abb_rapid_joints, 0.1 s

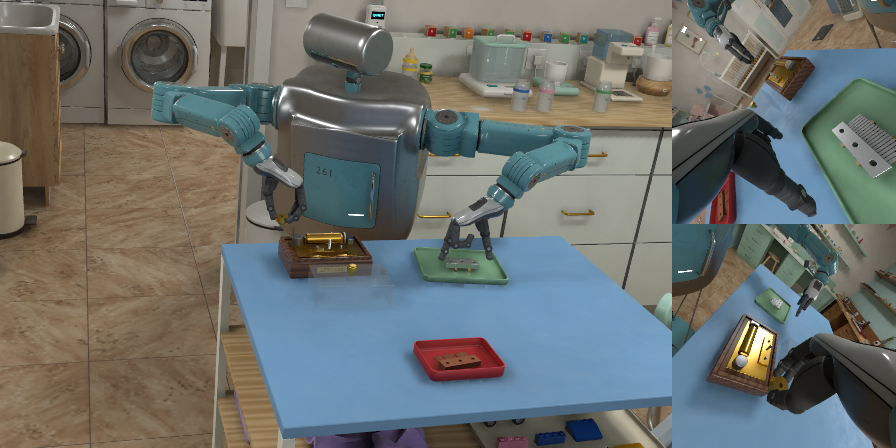R joints 116 30 -91 88 124 -67 -45, 525 -48 939, 0 0 -100, -16 99 0, 19, tips 15 28 125, 24 61 125, 6 63 125. L joints 82 96 -65 123 113 -59 -47, 424 351 879, 11 7 -99, -40 92 2, 67, tips 15 9 124, 15 -102 125, 6 -44 74. Torso joints 164. Base. Camera 2238 413 1680, -90 -18 -39, -23 97 9
T_ROB_R: MoveAbsJ [115.6,30.5,-90.7,88.2,123.9,-67.4,-45.5], vmax, fine, tool0;
T_ROB_R: g_MoveTo 19.0;
T_ROB_R: Set_thumb [15.0,28.1,124.5];
T_ROB_R: Set_index [23.9,60.9,124.9];
T_ROB_R: Set_middle [5.7,63.3,124.6];
T_ROB_L: MoveAbsJ [82.0,96.3,-64.7,123.2,113.1,-58.7,-47.3], vmax, fine, tool0;
T_ROB_L: g_MoveTo 66.8;
T_ROB_L: Set_thumb [14.7,9.2,123.9];
T_ROB_L: Set_index [15.0,-101.5,125.1];
T_ROB_L: Set_middle [6.4,-43.6,74.1];
Set_torso [163.5];
Set_base [0.0,0.0,0.0];

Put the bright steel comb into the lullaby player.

T_ROB_R: g_MoveTo 4.1;
T_ROB_R: Set_thumb [14.6,39.3,121.9];
T_ROB_R: Set_index [23.3,57.2,123.6];
T_ROB_R: Set_middle [6.4,57.3,122.6];
T_ROB_L: MoveAbsJ [81.3,103.5,-66.2,128.1,120.9,-59.5,-52.5], vmax, fine, tool0;
T_ROB_L: g_MoveTo 66.6;
T_ROB_L: Set_thumb [14.8,8.5,124.5];
T_ROB_L: Set_index [15.0,-103.3,125.1];
T_ROB_L: Set_middle [6.1,-43.1,74.1];
Set_base [-0.1,0.0,0.0];
